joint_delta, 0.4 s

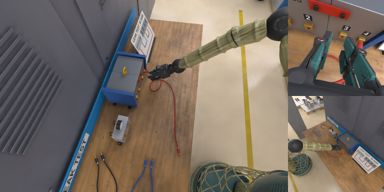R joints 135 43 1 97 -18 5 152, 867 -540 149, 72 6 -69, 8 -100 0, 26. Torso joints 713. Base. Camera 669 45 1066, 20 -41 -89, -94 -33 -6

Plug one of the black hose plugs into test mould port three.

R503373495606712623452508 B500500499
